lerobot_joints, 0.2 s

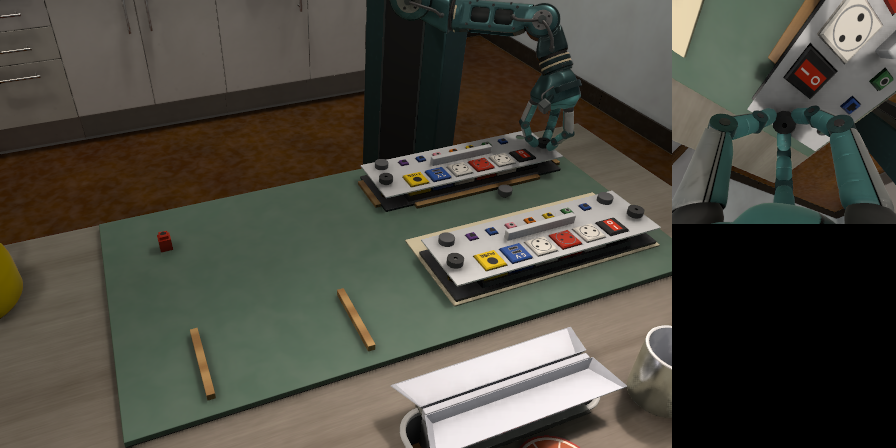R joints -109 12 80 -27 -61 -134, -14 411 815, 0 -1 -100, -35 -94 1, 21, tips 0 -19 151, 16 9 152, -16 10 151. Torso joints 770. Base. Camera 1134 797 1457, -61 -51 -61, -64 77 -1
{"j1.pos": -108.9, "j2.pos": 11.6, "j3.pos": 79.5, "j4.pos": -27.4, "j5.pos": -61.4, "j6.pos": -133.7, "grip.pos": 14, "thumb_x.pos": 0.0, "thumb_y.pos": -18.8, "thumb_z.pos": 151.1, "index_x.pos": 16.3, "index_y.pos": 9.4, "index_z.pos": 151.7, "middle_x.pos": -16.5, "middle_y.pos": 9.5, "middle_z.pos": 151.3, "t1.pos": 769.5, "forward.pos": 0.0, "left.pos": 0.0, "turn_left.pos": 0.0}

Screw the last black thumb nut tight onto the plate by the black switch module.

{"j1.pos": -111.9, "j2.pos": 17.2, "j3.pos": 71.4, "j4.pos": -38.4, "j5.pos": -77.7, "j6.pos": -102.7, "grip.pos": 4, "thumb_x.pos": 0.0, "thumb_y.pos": -7.5, "thumb_z.pos": 145.9, "index_x.pos": 0.2, "index_y.pos": -0.1, "index_z.pos": 142.9, "middle_x.pos": -1.1, "middle_y.pos": 0.4, "middle_z.pos": 143.1, "t1.pos": 769.5, "forward.pos": -0.2, "left.pos": 0.0, "turn_left.pos": 0.0}
